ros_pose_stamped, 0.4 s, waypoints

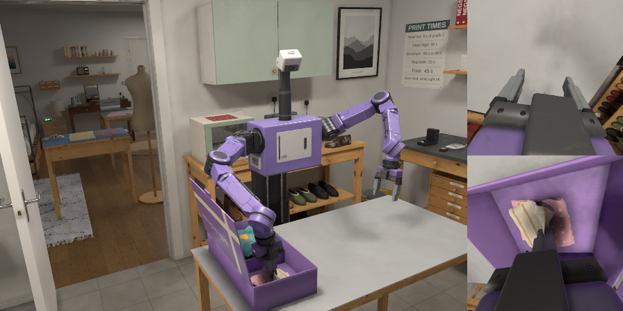R 589 -411 63, 0 16 -99, -4 -99 -16, 4. L 469 239 161, 3 -17 -98, -99 -17 0, 80. Base. Camera 1524 -966 786, -87 40 -27, 43 90 -5
right_pose: {position: {x: 0.5893, y: -0.4107, z: 0.0627}, orientation: {x: -0.997, y: 0.018, z: 0.001, w: 0.081}}
right_gripper: {position: 0.0038}
left_pose: {position: {x: 0.4690, y: 0.2392, z: 0.1614}, orientation: {x: 0.760, y: -0.643, z: 0.068, w: 0.057}}
left_gripper: {position: 0.0799}
base: {forward: 0.0000, left: 0.0000, turn_left: 0.000}

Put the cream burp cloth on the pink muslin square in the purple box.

right_pose: {position: {x: 0.5895, y: -0.4241, z: 0.0447}, orientation: {x: -0.997, y: 0.017, z: 0.000, w: 0.072}}
right_gripper: {position: 0.0016}
left_pose: {position: {x: 0.4688, y: 0.2402, z: 0.1619}, orientation: {x: 0.760, y: -0.643, z: 0.069, w: 0.057}}
base: {forward: 0.0000, left: 0.0000, turn_left: -0.001}
